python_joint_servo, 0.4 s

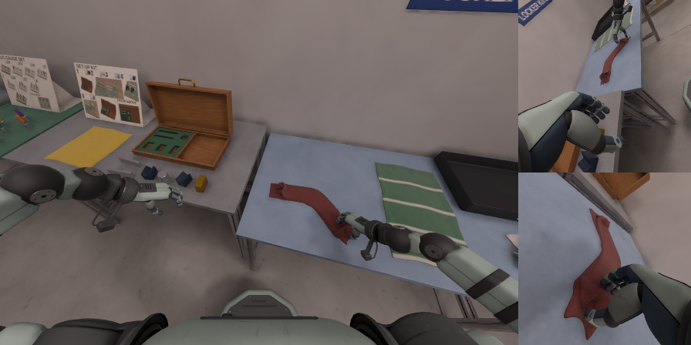R joints 143 104 15 123 33 17 -105, 386 -327 823, 6 2 -100, 91 41 7, 47, tips 12 10 105, 18 69 105, 3 69 106, -11 70 102. L joints 166 79 21 126 51 -22 -99, 384 272 997, 0 -1 -100, -50 86 -1, 42, tips 13 -12 104, 18 -67 105, 3 -67 106, -11 -67 102. Torso joints 738. Base. Head 0 50. Camera 130 0 1467, 64 0 -77, 0 -100 0
right.servo_j([2.498, 1.821, 0.254, 2.145, 0.580, 0.291, -1.837])
right.gripper.move(0.047)
right.move_thumb(0.012, 0.010, 0.105)
right.move_index(0.018, 0.069, 0.105)
right.move_middle(0.003, 0.069, 0.106)
right.move_ring(-0.011, 0.070, 0.102)
left.servo_j([2.896, 1.386, 0.359, 2.199, 0.889, -0.387, -1.724])
left.gripper.move(0.042)
left.move_thumb(0.013, -0.012, 0.104)
left.move_index(0.018, -0.067, 0.105)
left.move_middle(0.003, -0.067, 0.106)
left.move_ring(-0.011, -0.067, 0.102)
torso.move(0.738)
base.move(0.000, 0.000, 0.000)
head.move(0.000, 0.872)

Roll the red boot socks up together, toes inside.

right.servo_j([2.556, 1.818, 0.147, 2.116, 0.526, 0.291, -1.867])
left.servo_j([2.891, 1.382, 0.359, 2.197, 0.883, -0.388, -1.722])
left.move_thumb(0.012, -0.012, 0.104)
left.move_middle(0.003, -0.067, 0.105)
